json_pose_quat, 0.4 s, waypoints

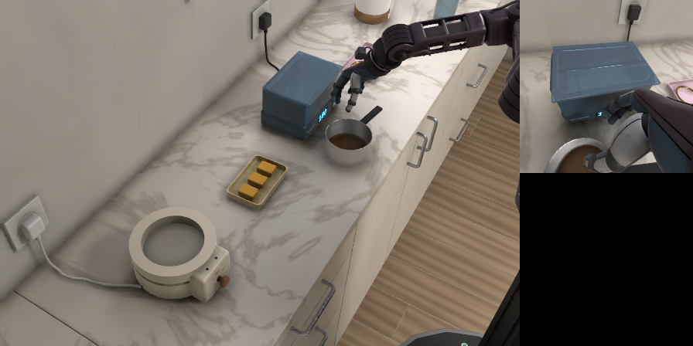R 257 -527 111, 42 34 -84, 14 -94 -31, 51, tips 13 8 105, 20 71 105, 5 71 105, -8 34 56, -18 33 50. Camera 698 499 1018, -16 -67 -72, -97 23 0
{"arm": {"position": [0.257, -0.527, 0.111], "rotation": [0.171, -0.959, -0.033, -0.222], "gripper": 0.051, "thumb": [0.013, 0.008, 0.105], "index": [0.020, 0.071, 0.105], "middle": [0.005, 0.071, 0.105], "ring": [-0.008, 0.034, 0.056], "little": [-0.018, 0.033, 0.050]}}

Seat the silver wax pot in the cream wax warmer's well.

{"arm": {"position": [0.258, -0.527, 0.083], "gripper": 0.039, "thumb": [0.013, 0.014, 0.105], "index": [0.020, 0.064, 0.105], "middle": [0.005, 0.064, 0.105], "ring": [-0.009, 0.034, 0.055]}}
